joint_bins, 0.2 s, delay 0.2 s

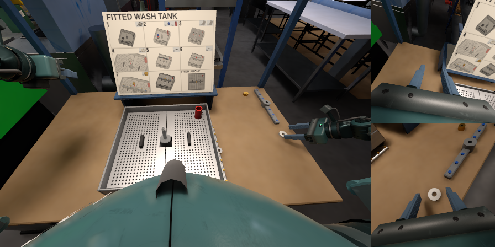R joints 55 83 -89 73 -25 43 -96, 442 -501 38, 50 49 -71, 70 -71 1, 63. L joints 39 61 -16 123 -131 84 37, 514 337 309, 78 2 -63, 1 -100 -1, 40. Torso joints 412. Base. Head -4 50. Camera 106 -5 535, 64 -5 -77, -7 -100 0

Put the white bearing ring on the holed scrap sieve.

125 124 128 125 131 126 125 145 128 128 128 128 128 128 128 92 128 128 128 128 128 128
